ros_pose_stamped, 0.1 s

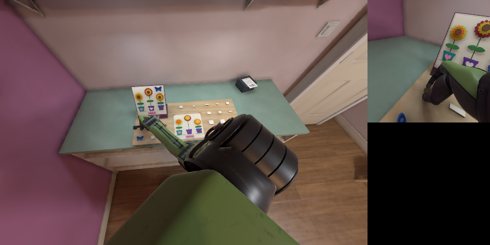R 608 -157 26, 23 34 -91, 87 -49 4, 7, tips 15 30 124, 15 61 125, 7 43 68, -10 40 60. Base. Head -46 57. Camera 99 -50 756, 37 -39 -84, -72 -69 0
pose: {position: {x: 0.6082, y: -0.1572, z: 0.0263}, orientation: {x: -0.842, y: -0.498, z: -0.190, w: 0.087}}
gripper: {position: 0.0071}
thumb: {thumb_x: 0.0154, thumb_y: 0.0300, thumb_z: 0.1242}
index: {index_x: 0.0155, index_y: 0.0607, index_z: 0.1254}
middle: {middle_x: 0.0068, middle_y: 0.0434, middle_z: 0.0677}
ring: {ring_x: -0.0099, ring_y: 0.0400, ring_z: 0.0597}
base: {forward: 0.0000, left: 0.0000, turn_left: 0.000}
head: {pan: -0.807, tilt: 1.003}

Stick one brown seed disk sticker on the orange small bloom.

pose: {position: {x: 0.6086, y: -0.1578, z: 0.0291}, orientation: {x: -0.842, y: -0.498, z: -0.190, w: 0.086}}
gripper: {position: 0.0000}
thumb: {thumb_x: 0.0158, thumb_y: 0.0346, thumb_z: 0.1230}
index: {index_x: 0.0165, index_y: 0.0549, index_z: 0.1240}
middle: {middle_x: 0.0068, middle_y: 0.0434, middle_z: 0.0655}
ring: {ring_x: -0.0099, ring_y: 0.0404, ring_z: 0.0586}
